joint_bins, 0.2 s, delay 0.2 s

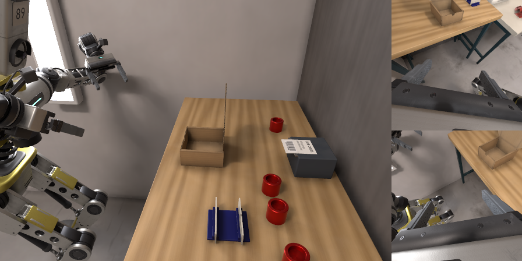R joints 28 80 22 118 -50 93 -16, 313 -278 222, 32 67 -67, 89 -45 -2, 110. L joints 55 63 -9 139 -79 86 18, 335 165 172, 47 -59 -65, -79 -61 -2, 110. Torso joints 267. Base. Camera 618 -848 533, 4 86 -51, 100 -6 -2

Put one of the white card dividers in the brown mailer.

129 130 126 127 129 127 127 255 131 129 126 127 129 128 128 255 141 128 128 128
